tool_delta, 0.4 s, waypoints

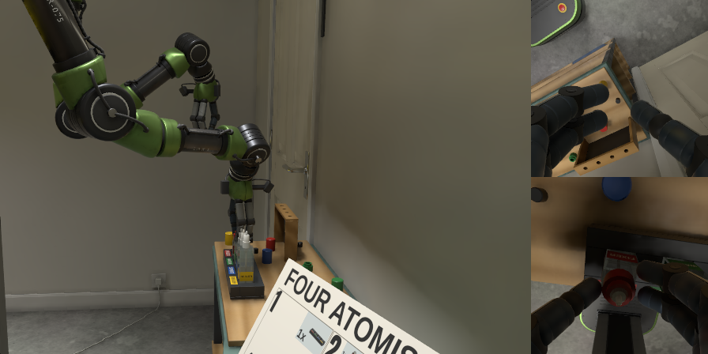R -56 337 1175, 1 100 -1, 37 -1 -93, 27, tips 0 -23 145, 12 22 146, -12 21 146. L -166 110 1420, 0 100 0, 44 0 90, 17, tips 0 18 145, 12 -17 147, -12 -16 146. Base. Camera 1251, 0 16 99, 100 -3 0

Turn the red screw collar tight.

R500500500501501387499t500500500i500500500m500499500 L500500500500500500501t500499500i500500500m500500500 B500500500
